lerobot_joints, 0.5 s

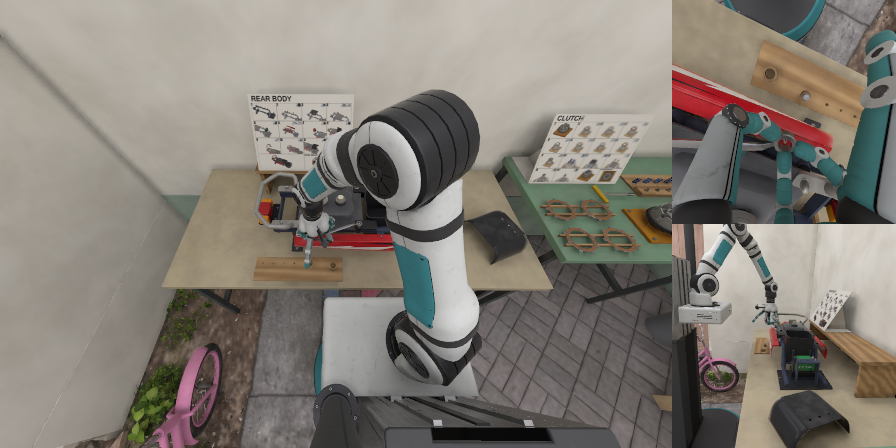R joints -36 24 121 -2 36 -21, 416 257 187, -1 -3 -100, 52 85 -3, 20, tips 0 -19 133, 112 -36 129, 12 15 133, -9 13 132, -57 -19 147. Torso joints 713. Base. Head 0 57. Camera 11 188 906, 54 0 -84, 0 -100 0
{"j1.pos": -36.4, "j2.pos": 23.9, "j3.pos": 121.1, "j4.pos": -2.0, "j5.pos": 36.3, "j6.pos": -20.7, "grip.pos": 13, "thumb_x.pos": 0.0, "thumb_y.pos": -18.8, "thumb_z.pos": 133.1, "index_x.pos": 111.7, "index_y.pos": -35.9, "index_z.pos": 129.3, "middle_x.pos": 11.6, "middle_y.pos": 15.2, "middle_z.pos": 132.5, "ring_x.pos": -9.2, "ring_y.pos": 13.3, "ring_z.pos": 131.9, "little_x.pos": -56.5, "little_y.pos": -18.7, "little_z.pos": 147.0, "t1.pos": 713.2, "forward.pos": 0.0, "left.pos": 0.0, "turn_left.pos": 0.0, "pan.pos": 0.1, "tilt.pos": 57.1}

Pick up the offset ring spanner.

{"j1.pos": -38.1, "j2.pos": 23.5, "j3.pos": 121.1, "j4.pos": -6.7, "j5.pos": 37.5, "j6.pos": -16.1, "grip.pos": 3, "thumb_x.pos": 0.0, "thumb_y.pos": 0.2, "thumb_z.pos": 116.8, "index_x.pos": 111.7, "index_y.pos": -35.8, "index_z.pos": 129.3, "middle_x.pos": 1.0, "middle_y.pos": -0.4, "middle_z.pos": 118.6, "ring_x.pos": -1.3, "ring_y.pos": 0.7, "ring_z.pos": 120.7, "little_x.pos": -56.5, "little_y.pos": -18.2, "little_z.pos": 147.3, "t1.pos": 713.3, "forward.pos": 0.0, "left.pos": 0.0, "turn_left.pos": 0.0, "pan.pos": 0.0, "tilt.pos": 57.1}
